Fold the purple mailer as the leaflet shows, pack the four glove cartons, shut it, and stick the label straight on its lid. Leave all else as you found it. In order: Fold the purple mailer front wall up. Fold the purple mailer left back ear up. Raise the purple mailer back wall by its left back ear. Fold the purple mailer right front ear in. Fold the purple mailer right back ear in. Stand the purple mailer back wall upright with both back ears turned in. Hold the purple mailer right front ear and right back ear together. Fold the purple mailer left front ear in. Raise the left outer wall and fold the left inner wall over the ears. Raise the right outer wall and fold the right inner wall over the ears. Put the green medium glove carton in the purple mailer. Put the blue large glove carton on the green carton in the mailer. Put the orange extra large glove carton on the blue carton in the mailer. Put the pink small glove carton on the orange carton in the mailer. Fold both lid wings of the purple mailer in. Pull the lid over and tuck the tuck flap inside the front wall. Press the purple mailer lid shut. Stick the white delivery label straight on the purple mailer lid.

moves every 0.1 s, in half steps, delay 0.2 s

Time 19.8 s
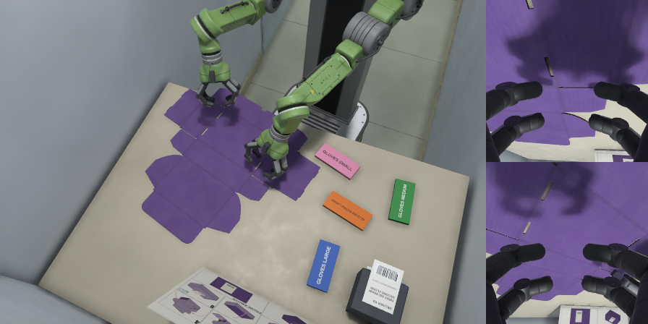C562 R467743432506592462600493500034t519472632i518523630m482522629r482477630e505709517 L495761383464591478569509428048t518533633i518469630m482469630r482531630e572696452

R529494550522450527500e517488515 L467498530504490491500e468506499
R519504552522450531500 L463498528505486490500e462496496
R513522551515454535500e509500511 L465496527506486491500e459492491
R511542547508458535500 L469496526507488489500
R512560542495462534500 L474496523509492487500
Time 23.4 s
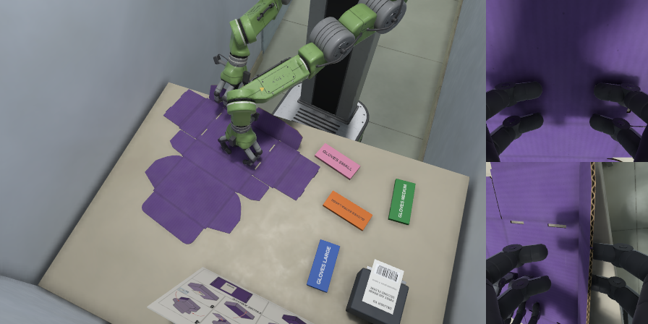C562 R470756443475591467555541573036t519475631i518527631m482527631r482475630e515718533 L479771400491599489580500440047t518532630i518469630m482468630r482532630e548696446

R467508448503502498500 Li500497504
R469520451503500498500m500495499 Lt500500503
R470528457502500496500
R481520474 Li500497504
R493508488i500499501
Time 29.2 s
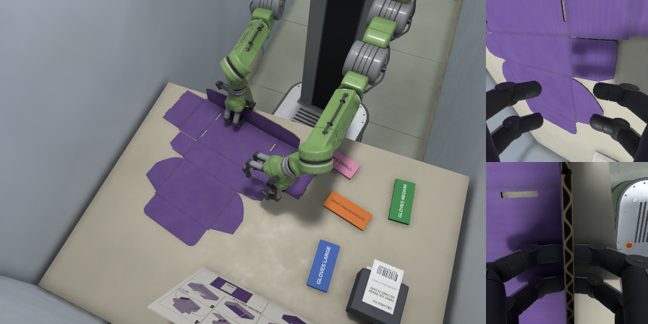C562 R479771436498600497558504581000t519491628i518505629m482506628r482491630e507713511 L492750366441580514559554439048t519532630i518468631m482468630r482532630e568695425

R496460505487500480500 L507514503
R498472504490500485500i500481486m500481486r500524481 L504526502
R499484503495500492500 L500540504
R501494502 L494538509
L484528515
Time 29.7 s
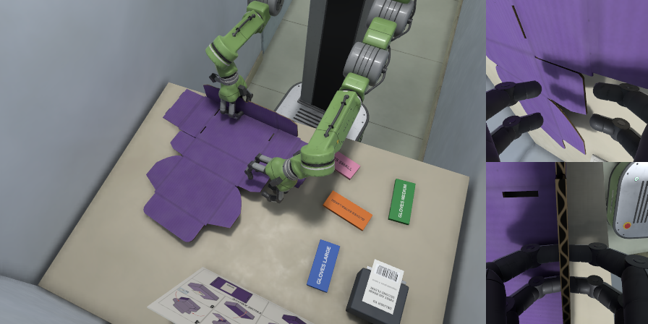C562 R478761437513598486559504581000t519491628i518506629m482506629r482491630e506711514 L494754366441580514558554439048t519532630i518468631m482468630r482532630e568696425

R501498502499500498500 L473516522
R501498502498500497500 L470504524
L480500517
L494498509
hold
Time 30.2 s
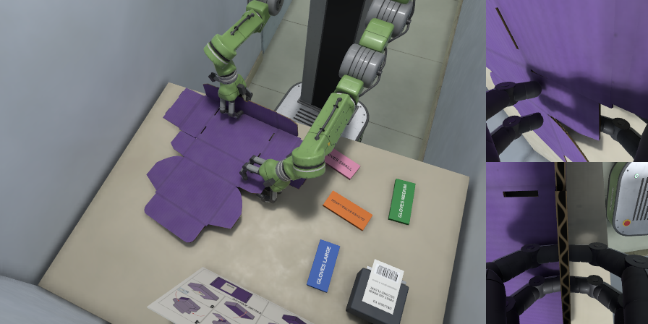C562 R478761437514598485559503581000t519491628i518506629m482506629r482491631e505710514 L489761370441580514558554439048t519532630i518468631m482468630r482532630e566699426

hold
hold
Ri500481487r500524480
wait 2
L501496502
hold
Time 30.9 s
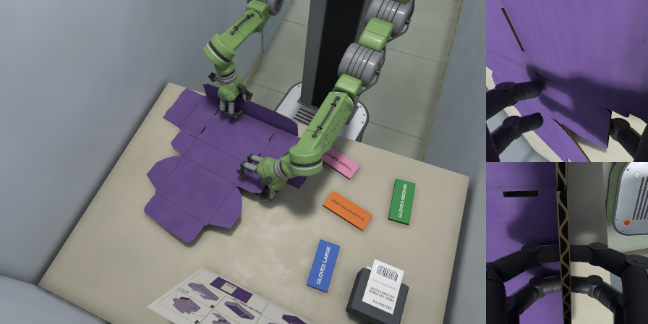C562 R478761437514598485559503581000t519491628i518506629m482506629r482491631e505710514 L488761371441580514558554439048t519532630i518468631m482468630r482532630e566699427

hold
hold
R501510502503500505500 L499500503498498497500t500496500i500505500m500505500r500495500
R503524501506500510500 L499500503493496493500
R504530500510500512500t499512492i500481488r500524479 L499498503490496492500i500505500
R504530500511500514500 L498498501492496491500t500498499i500502499
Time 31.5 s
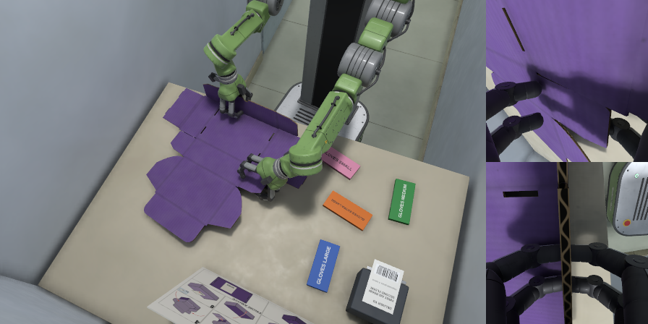C562 R478762437513598486559504581000t519491628i518506629m482506629r482491631e506711513 L488761371442580513559553439046t519531631i518469631m482469630r482531630e565699427

R504528500510500515500 L498500504492496491500t500494498i500508497m500508497r500492497
R504528500509500514500 L496496505491496489500t500490496i500514493m500514494r500485493
R503524501505500508500 L486488511489496486500t500490496i500515493m500515493r500484492
R501520502503498505500 L474480519485494481500t500504502i500494503m500495503r500503502
R502514503 L466480524483492477500r500509506
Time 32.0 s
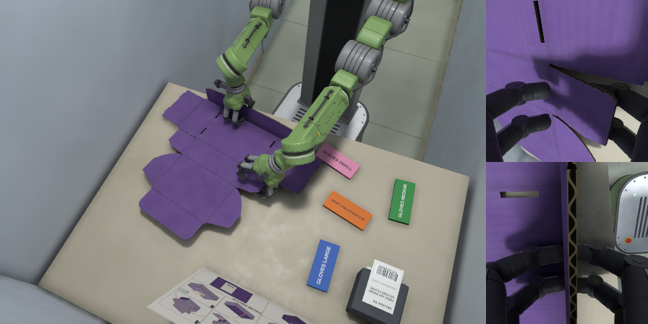C562 R479770436501600495559504581000t518492629i518506630m482506629r482491630e507713511 L487761371449586504566543438027t519522628i518480628m482479628r482523628e564700431

R502514503 L459484526483490477500r500511506
L459494526483492477500r500506502
L459500526486492478500t500500501
L461508525487492480500t500505502i500503499m500503499r500496498
Ri500479484m500480485r500523483 L463514524487494482500t500498499i500500501m500499500r500497498
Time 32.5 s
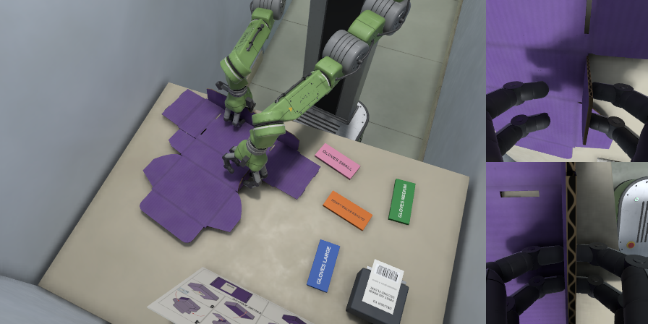C562 R479771436498600496559505581000t518492628i518506629m482506629r482491630e507714511 L479758376466593488576520439037t519527631i518474630m482475630r482529632e555697437

L467520523489496486500i500499500r500497499
L471524521490496488500t500495498
L474530519493494488500t500496499i500499500
L479530516494496490500
L489518509
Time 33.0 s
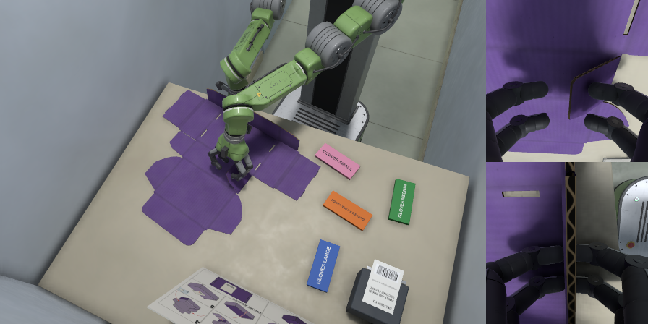C562 R479771436498600496559505581000t518492628i518506629m482506629r482491630e507714511 L470762382482596476581501442037t519527630i518474631m482474630r482526630e544693440

hold
hold
Lt500501500
hold
Lt500501501
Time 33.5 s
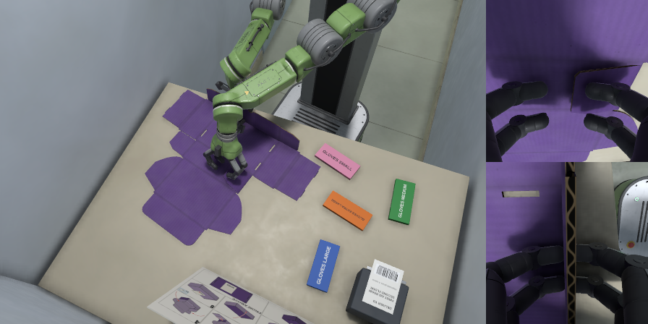C562 R479771436498600496559505581000t518492628i518506629m482506629r482491630e507714511 L467766384487596473582495443034t519524630i518474631m482474630r482526631e539691441

L501502497t500501501
hold
Lt500501501
hold
hold
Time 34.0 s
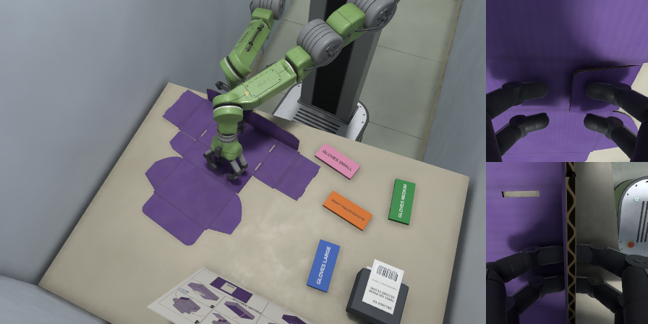C562 R479771436498600496559505581000t518492628i518506629m482506629r482491630e507714511 L467767384487596473582495443036t519525631i518474631m482474630r482526631e539691441

L512472478498502508500t500496500i500505500m500505500r500495500
L523446457497506518500t500495500
L530440446496506519500i500505500r500495500
L529444441494506516500i500505500m500505500r500495500
L521454439492504514500t500498500i500505500m500505500r500495500
L515466441490502514500t500498500i500505500m500505500r500495500
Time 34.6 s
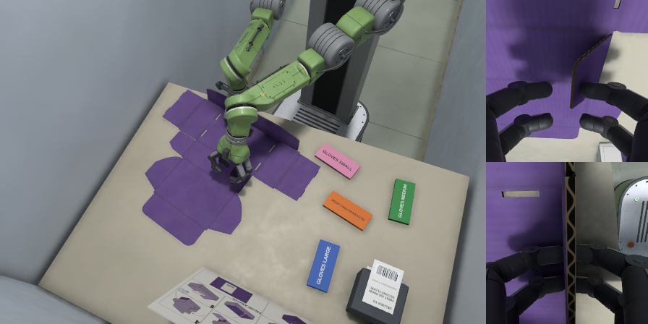C562 R479771436498600496559505581000t518492628i518506629m482506629r482491630e507714511 L471756375476593472580503440026t519521631i518479631m482478630r482521631e547694439

L502484444489502512500t500497500i500505500m500505500r500495500
L493506452488500510500t500496500i500505500m500505500r500495500
L491524470491500508500t500496500i500505500m500505500r500495500
L493534485t500496500i500505500m500505500r500495500
L498540497497500502500t500496500i500505500m500505500r500495500
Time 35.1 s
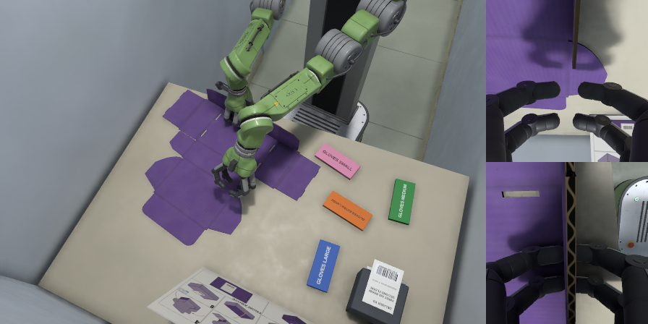C562 R479771436498600496559505581000t518492628i518506629m482506629r482491630e507714511 L472752360465587464578506438015t519517631i518486631m482486630r482513631e551695435

L501538502t500496500i500505500m500505500r500495500
L502526503t500496500i500505500m500505500r500495500
Lt500495500i500505500m500505500r500496500
Lt500495500r500497500
L501498502t500495500
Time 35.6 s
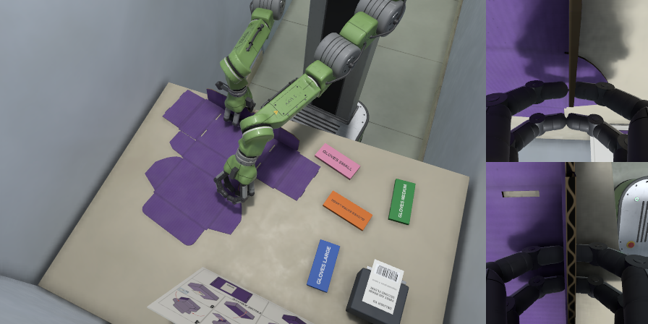C562 R479771436498600496559505581000t518492628i518506629m482506629r482491630e507714511 L472760359464585463578506438001t519511631i518493631m482493631r482507631e551697434

L509498511t500498498i500504498m500504498r500495497
L516496521t500498498i500505497m500505497r500494497
L521490529497500502500
L522480531495500503500
L524478534495500503500t500492495i500511493m500514492r500486492
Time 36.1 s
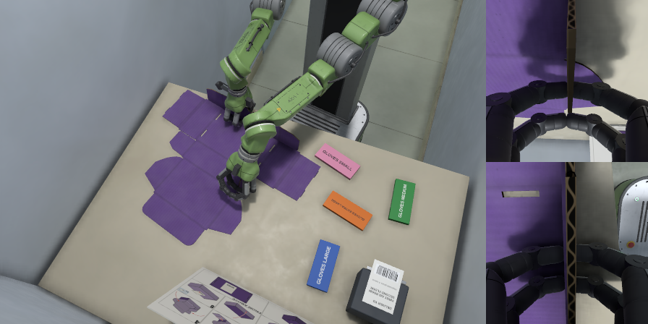C562 R479771436498600496559505581000t518492628i518506629m482506629r482491630e507714511 L474759362463585462578506438000t519508631i518496630m482494631r482506631e553700437

L524474534493500504500t500486490i500519486m500521484r500479484
R501514502502502499500 L525476536493500504500t500484487i500523481m500525480r500475480
L526482538493500504500
L527488539493500504500
L528494541493500504500
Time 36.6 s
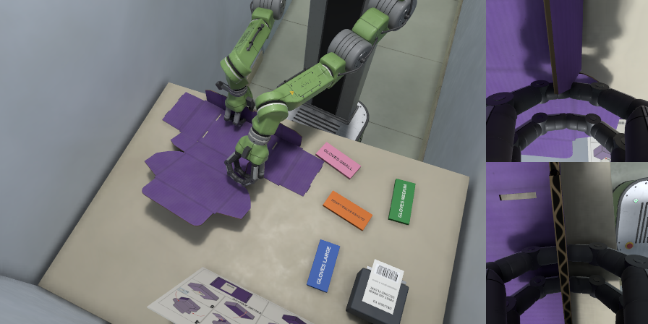C562 R479771437498600496558504582000t518491628i518506629m482507629r482492630e507714511 L480752370459580456578506438000t518506630i518497630m482495630r482505631e562707446

L530502543495500503500
L531508545495500503500
L530518543495500503500i500522482
L530526540495500503500t500485489
L526532533497500502500
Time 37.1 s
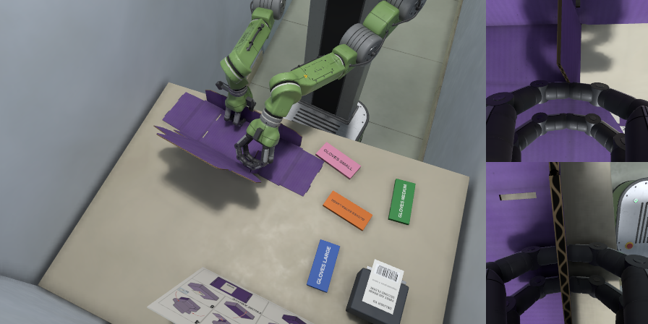C562 R479771437498600496557504582000t518491628i518506629m482507629r482492630e507714511 L487748380455575451578505437000t518506630i518497630m482495630r482505631e573712457

L518536524497500502500
L509532511
Li500523482
hold
hold
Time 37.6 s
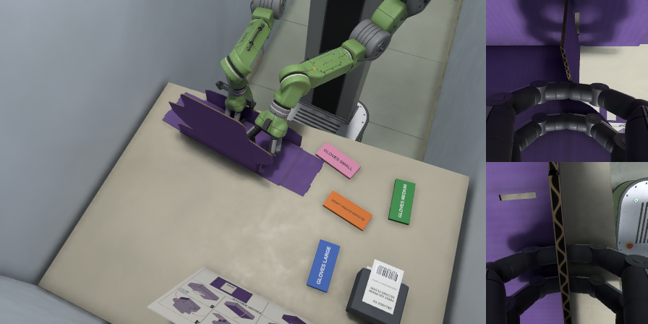C562 R479771437498600496558505582000t518491628i518506629m482507629r482492630e507714510 L491749387453571448577505437000t518506629i518497629m482495630r482505631e581716465

R500508500503502501500t500506496i500489493m500488493r500512492
R500504500t500499500i500499500m500499500r500501500
R499494503500502500500i500501500m500501500r500499500
R500484504497500502500t500498500i500502500m500502500r500499500 L502526499
R504468510492496505500t500498500i500502500m500502500r500498500
R505454516488496507500t500498500i500503500m500502500r500498500
R502444522488498507500t500492501i500512500m500509501r500491500
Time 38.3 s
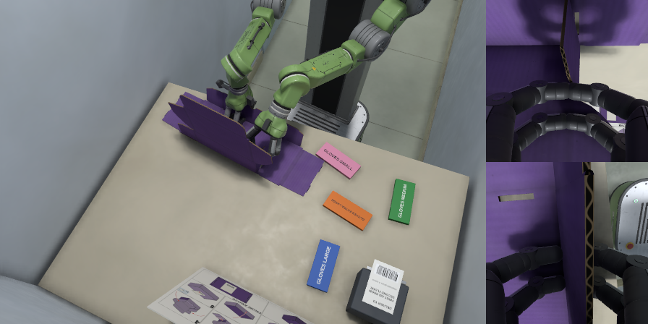C562 R479770437497600495558506582002t518489629i518507630m482509629r482491631e508714512 L491749386453572448578505437000t518506629i518496629m482495630r482505631e581716465

R498440527490502506500t501486501i500516500m500515501r500486500
R491444531496514500500t501482502i500519501m500519501r500482500
R484454531502528492500t500487502i500515501m500515501r500485500
R475468532508546483500t500494500
R469480534512562478500t500498500e483478480
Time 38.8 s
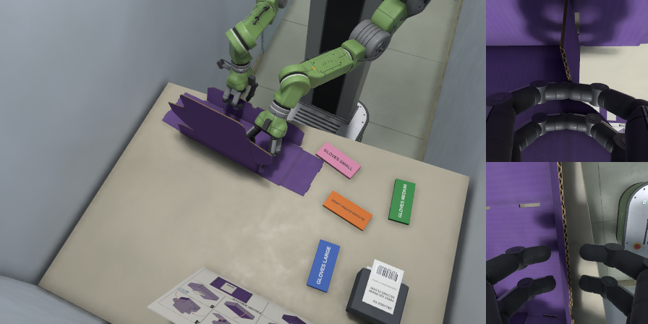C562 R479755444491599486559517579032t518475630i518523630m482523630r482477631e511711522 L491749387453572448577505437000t518506629i518496629m482495630r482505631e581716465

R464490532516572473500e477484474 Le501508502
R459496533517576470500
R460498535518580469500e467480478 L501524497
R463498535517580470500e480500487 Le501500502
R468498535517580478500
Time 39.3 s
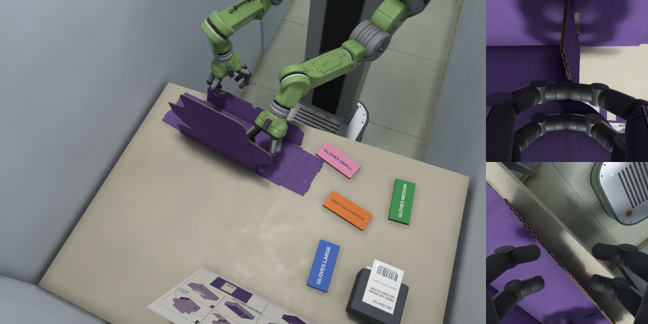C562 R471750454508600497594494534048t518468631i518532631m482531631r482468631e507704518 L491749386453571448577505437000t518506629i518496629m482495630r482505631e581717465

R477496531518582487500e489480505 Le501502502
R490494530521582499500e506496513
R499490529523580509500e516506518
R502490522522580517500e521504518
R500494514522582519500e517502513
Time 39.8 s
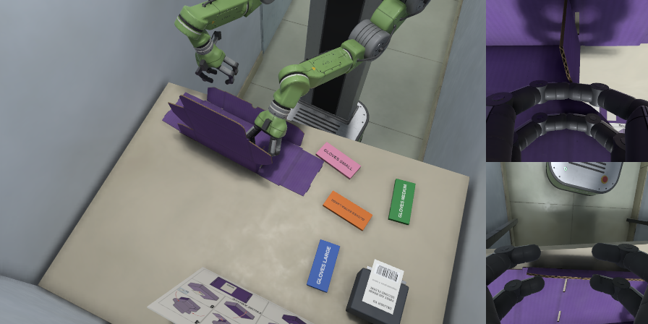C562 R465748463523597499588479458048t518468631i518532631m482531631r482468631e502702518 L491749386453572448578505437000t518506629i518496629m482495630r482505631e581716465

R488504500517582515500e504504500
R473514487512582511500e490510488 Le504500502
R457526470505580508500
R449536461500576507500
R453544459494564506500
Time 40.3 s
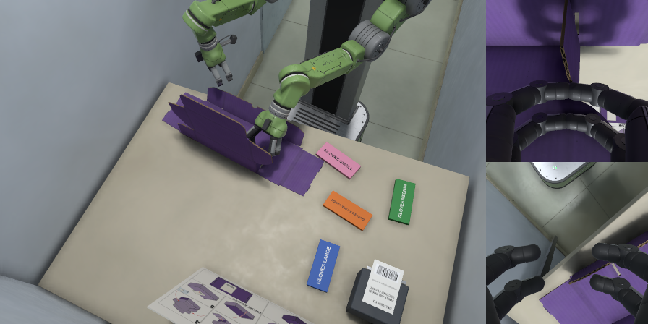C562 R462748466510599503535499406048t518468631i518532631m482531631r482468631e505704520 L491749387453572448577505437000t518506629i518496629m482495630r482505631e581717465

R462548462493548504500
R475554468495528503500
R487554473497514502500
R497534483
R500512493
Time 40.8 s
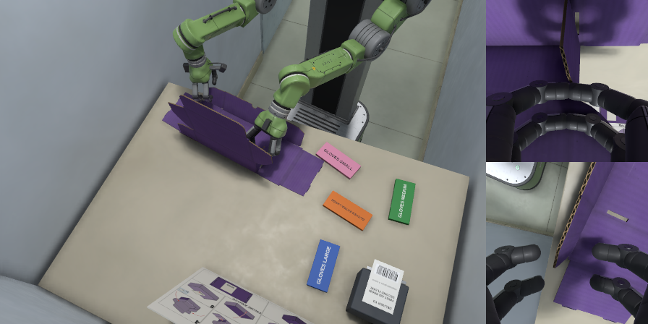C562 R451760456507600497484498401048t518468631i518532631m482531631r482468631e498709514 L491749386453572448578505437000t518506629i518496629m482495630r482505631e581716465

hold
hold
hold
hold
R501502497
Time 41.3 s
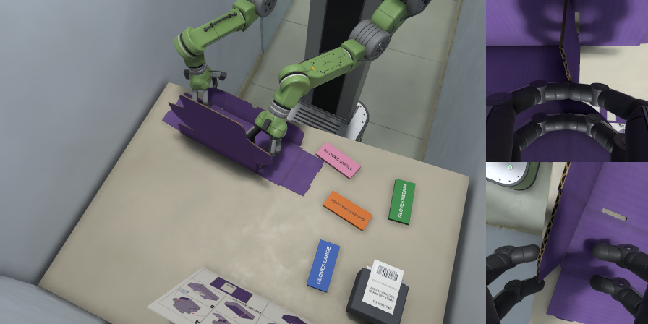C562 R450764454506600496482497402048t518468631i518532631m482531631r482468631e498711513 L491749386453572448578505437000t518506629i518496629m482495630r482505631e581716465

R500504496
hold
hold
hold
R489494476500484500500
R479490452498466501500
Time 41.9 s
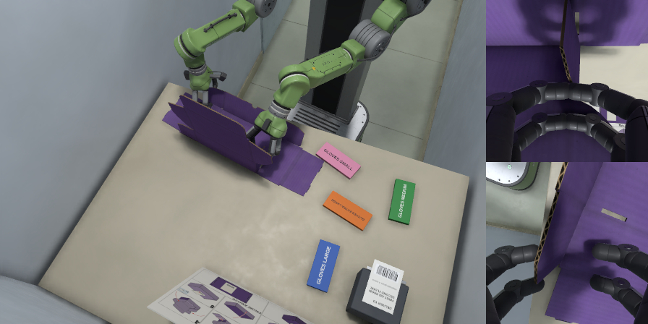C562 R450765454506600496482497402048t518468631i518532631m482531631r482468631e498711513 L491749386453572448578505437000t518506629i518496629m482495630r482505631e581716465

R479490437497456502500
R490492435496456500500
R504494436494454499500
R518496439493450500500
R531496445493450500500
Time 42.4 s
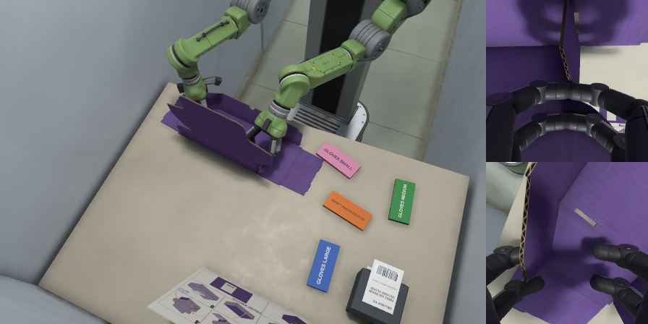C562 R447763441507600496515495401049t518467631i518532631m482531631r482468631e491709503 L491749386453572448578505437000t518506629i518496629m482495630r482505631e581716465

R543496452494452502500t500502499
R550498459494456502500
R554500466496460500500
R558502475496464500500e519516497 Le501504502
R560504483494464499500
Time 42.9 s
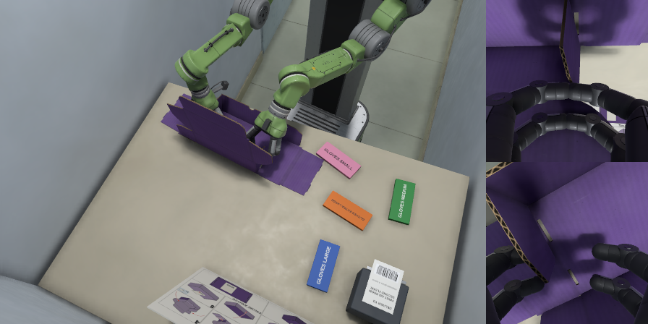C562 R457762428509599494557490418048t518468630i518532631m482531631r482468631e492708496 L491749386453572448578505437000t518506629i518496629m482495630r482505631e581716465

R562508494493464497500
R562510504492464498500
R558514513492464498500
R551514517493466497500
R535510514496476498500
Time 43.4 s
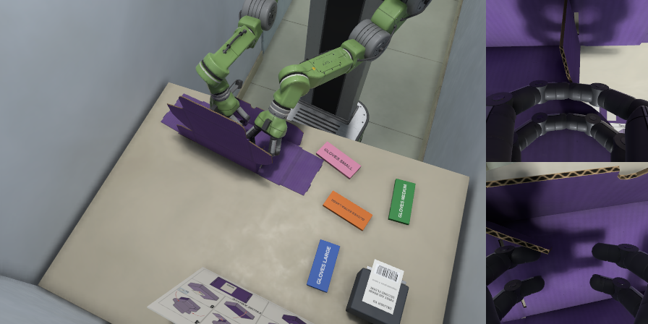C562 R473763426512599492581486443047t518468630i518532631m482531631r482468631e498712498 L491749386453572448578505437000t518506629i518496629m482495630r482505631e581716465

R514502508499488498500
R493478497499496498500t500500501
R479452492
R476432496
R477424505500498500500t500500501
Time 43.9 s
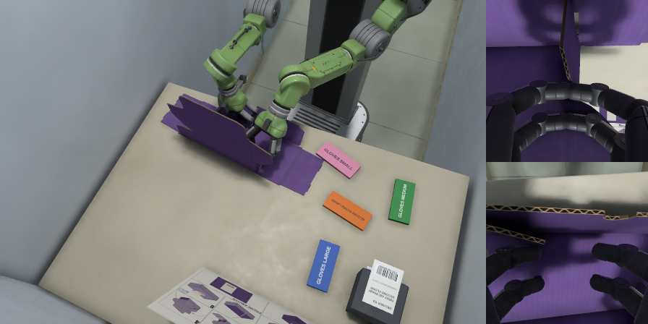C562 R478761427514599490589483457047t518469631i518532631m482531631r482468631e501714502 L491749386453572448577505437000t518506629i518496629m482495630r482505631e581716465

R467430511496490505500
R452444518492480510500t500500499
R432462524486466516500
R416478527481456519500
R408490530479452523500
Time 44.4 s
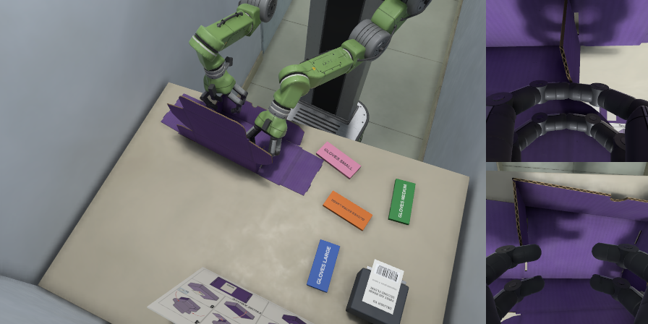C562 R468744430510599486594486468047t518468631i518532631m482531631r482468631e498707501 L491749386453572448577505437000t518506629i518496629m482495630r482505631e581716465

R408494527479450523500
R415508516481454522500
R422526500482458521500
R429542486484464520500
R436552474485468517500
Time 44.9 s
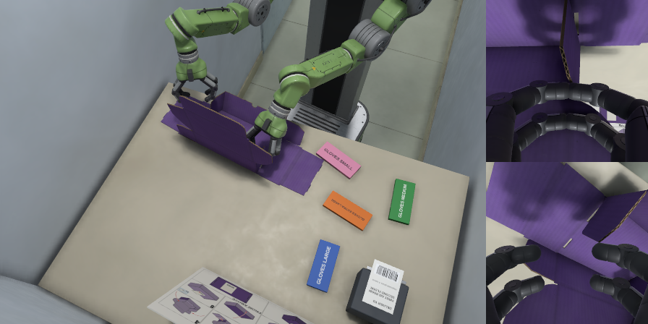C562 R444743436501595470599503512047t518468630i518532631m482531631r482468631e492713506 L491749386453572448577505437000t518506629i518496629m482495630r482505631e581716465

R440558472486470516500
R444560471485472514500
R456560476489478512500
R471556480494486509500
R488536489496494505500
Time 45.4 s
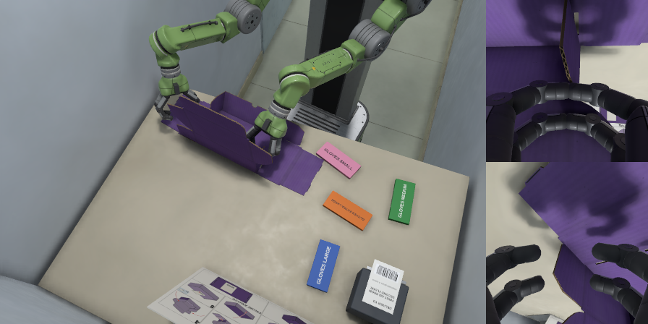C562 R427757430499591458590519539047t518468630i518532631m482531631r482468631e485720505 L491749386453572448578505437000t518506629i518496629m482495630r482505631e581716465

hold
hold
hold
hold
hold
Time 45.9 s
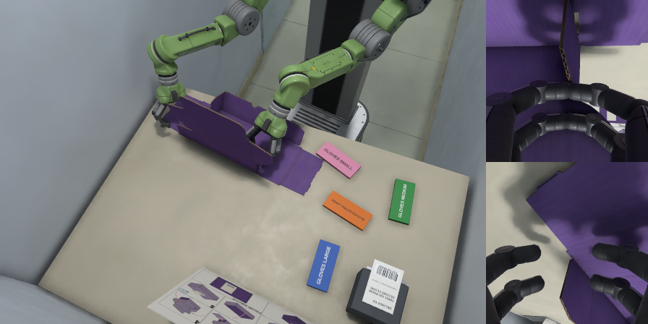C562 R424763428498590456588523542047t518468630i518532631m482531631r482468631e483721505 L491749386453572448578505437000t518506629i518496629m482495630r482505631e581716465

R519500481
R537500469502498499500
R544500484505502497500
R543498508507508493500
R544494524514516491500
R545494530520524490500
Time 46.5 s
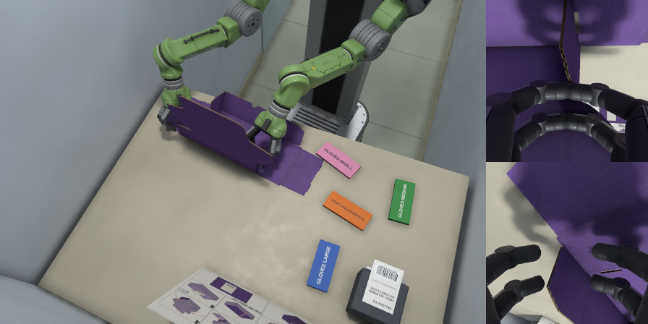C562 R431763425499590457588521542047t518468630i518532631m482531631r482468631e486721504 L491749386453572448578505437000t518506629i518496629m482495630r482505631e581716465

R549492521520534487500
R550492508519542481500
R550492497518548477500r500502500 L503522498
R552492488517550475500
R551492480516548476500r500503500e501484476 Le501502502
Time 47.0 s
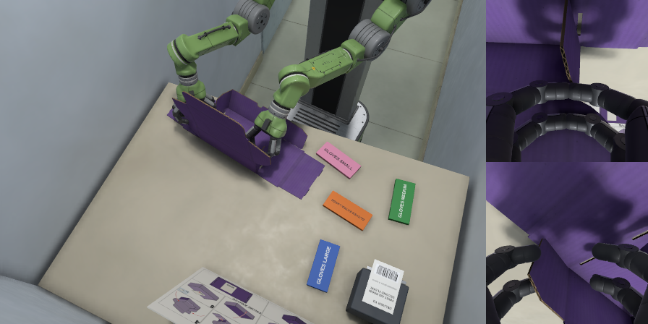C562 R443761431500596471598506519047t518468630i518532631m482531631r482467631e492721505 L491749386453572448577505437000t518506629i518497629m482495630r482504631e581716465

R553492471514546477500
R555494463509540485500r500506499
R553498457504534495500t500501500r500507498
R549500450496528500500r500509498
R544500446490520504500t500501500r500511498
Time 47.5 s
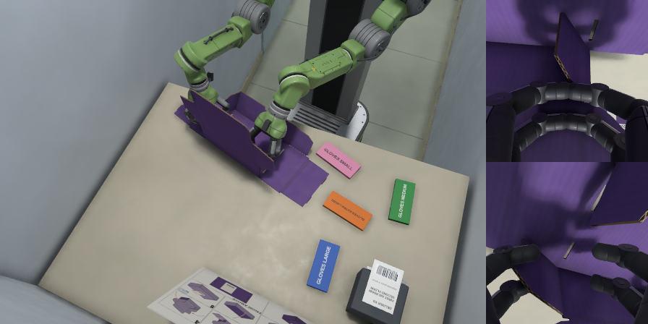C562 R456759426509598482596487474048t519467631i518532631m482531631r482463632e493716499 L491750386453572448577505437000t518506629i518497629m482495630r482505631e581716465

R531500445488514503500r500507498
R522498448487510501500r500504499
R511498469490506499500
R504498491r500501499
Rt500499500r500500499
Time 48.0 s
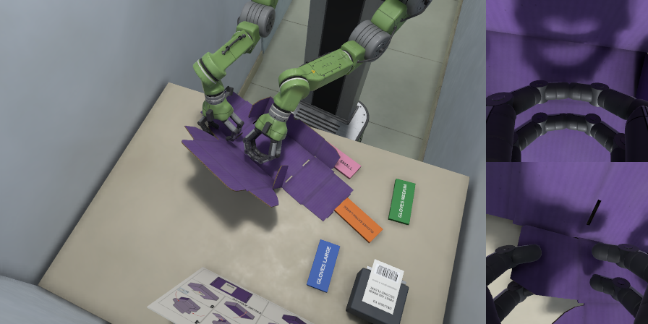C562 R466760412503596474589485458047t519469630i518532631m482531631r482471630e497717496 L492752386454572449578505437000t518506630i518497630m482495630r482505631e581716465

R501498502500500500500r500499500 Lt500487490i500520484m500522483r500479483
Rr500499500 Lt500491493i500514489m500516488r500484488
Rr500499500 L501500502t500496496i500508494m500510493r500490493
R501500502r500499500 Lt500500499i500502498m500503497r500497497
Rt499500501r500498500 Lt500501500i500499500m500501499r500499498
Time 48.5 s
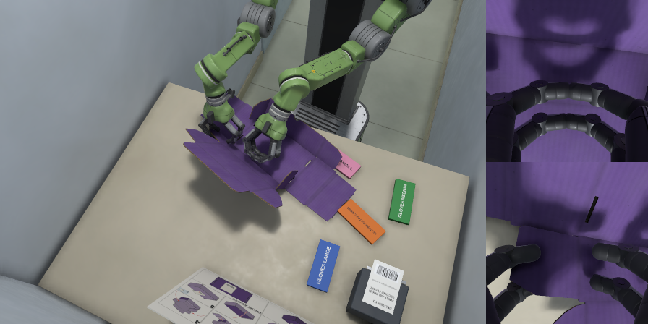C562 R466759410503596472589484457048t519468630i518532631m482531631r482471630e497716495 L491752386454572449577505437000t518506630i518497630m482495630r482505631e581716465

R500498504 L502498503t500501500r500499498
R502498506 Li500500499
Rr500499500 Li500501499
L501498502t500494496i500509494m500510493r500490493
Lt500488491i500517486m500518485r500482485
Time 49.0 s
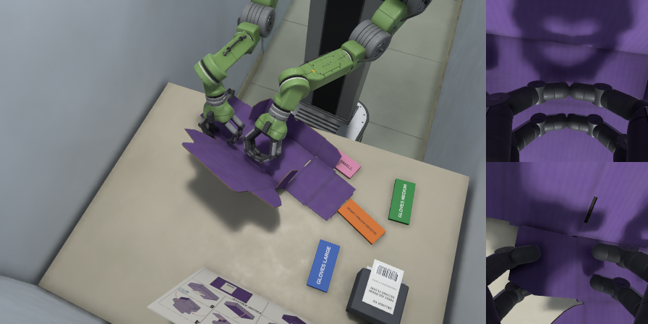C562 R466760411503596472589484457048t518468631i518532631m482531631r482469631e497717496 L492752386454572449577505437000t518509630i518495630m482494630r482507630e582716465

Rr500499499 Lt500487490i500518485m500519484r500481484
R502486511t501501500i500499500m500499500r500501500 Lt500492495i500512492m500514490r500486490
R501466528t501507498i500489496m500489496r500511496 Lt500497498i500506496m500508494r500492494
R495450536t501514495i500480491m500479491r500521491 Lt500502501i500499500m500502499r500498499
R489440535503502501500t500519492i500473487m500473487r500528486 Lt500503501i500498501m500500499r500499500
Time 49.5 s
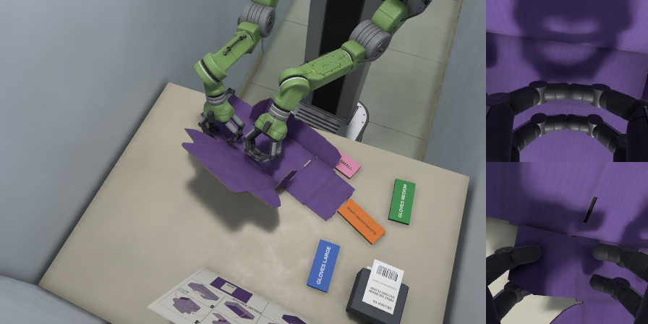C562 R466759411504596472589484457048t518468631i518532631m482531631r482468631e497717496 L491752386454572449577505437000t518507628i518496628m482494629r482506629e582716465

R480446536508502502500t500511496i500485495m500486495r500516493 Li500498501r500499500
R467464542513504501500t500503501i500497503m500496502r500506499 Lr500499500
R456484549518508503500t500496504i500508508m500502505r500500502 Lt500494496i500509494m500509494r500491493
R448498556522510505500t500494504i500509506m500505505r500498502 Lt500502501i500497502m500495502r500504501
R459502547517508504500t500494502i500508503m500506504r500497501 Lt500500502i500497503m500497502r500503502
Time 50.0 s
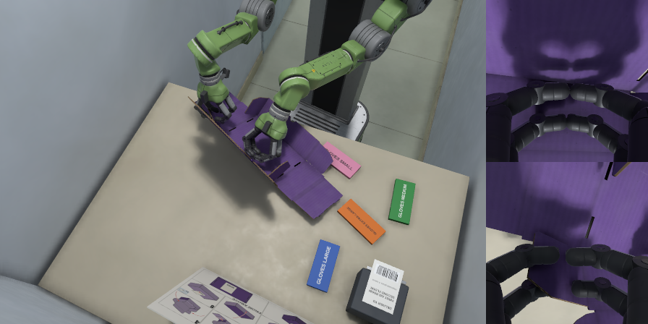C562 R461746421502597477588487454005t519486625i518507622m482512623r482485626e496712499 L492752386454572449577505437000t518510629i518494629m482493629r482507630e582716465

R482500523508504502500t500495501i500506502m500506503r500496501 Li500497503r500503502
Rt500503501i500498502m500498502r500503501 Lt500498501i500500501r500500501
R503496501i500497501m500497501r500503501 Lt500497500m500501500r500499500
Lt500497500i500501500m500502500r500498500
R498502497500498500500t500501500i500500501m500499500r500501500 L503488505t500508500i500491500m500493500r500508500
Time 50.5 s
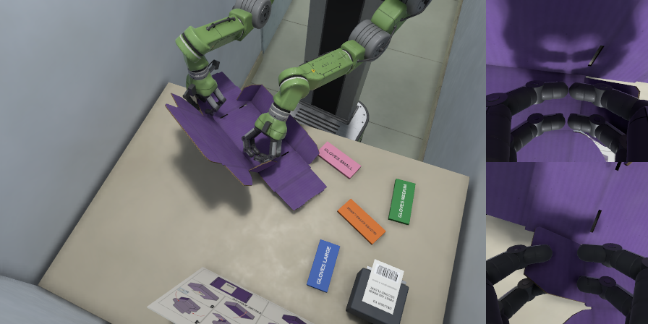C562 R453746431499599488586494449022t519480629i518517629m482517629r482481629e494710499 L491752386454572449577505437000t518509630i518493631m482491630r482509630e582716465

R492508491501494497500 L505470511t500514501i500486500m500487500r500514500
R489510486501492497500m500501501 L504458514499502498500t500517500i500482500m500482500r500518500
R488512484500492496500t500499501i500501500 L503460512498510497500t500517500i500482500m500482500r500518500
R489510486500494496500 L499468510495524492500t500512500i500486500m500487500r500513500
R490508488501494497500 L494478502490538485500
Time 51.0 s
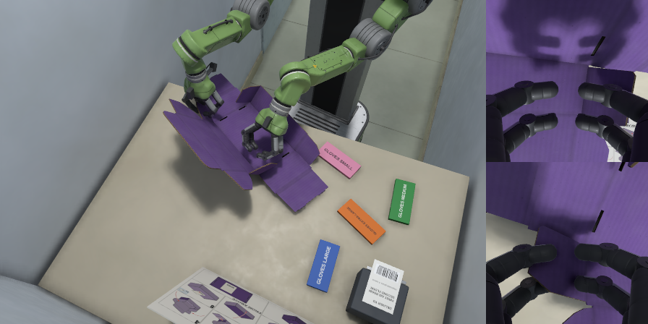C562 R451748429501599489587494452016t519484630i518515630m482515630r482483631e492709497 L492747388454572449577504437024t518520631i518481631m482480630r482520631e582715466

R491506486501494497500 L491484496487546480500i500497500
R491506486501494497500r500500499 L489486498487550480500
R491506486499494498500 L488486496487552480500
R491506489499494498500 L488486496486552478500r500499500
R491508489500494496500 L489486498486552478500
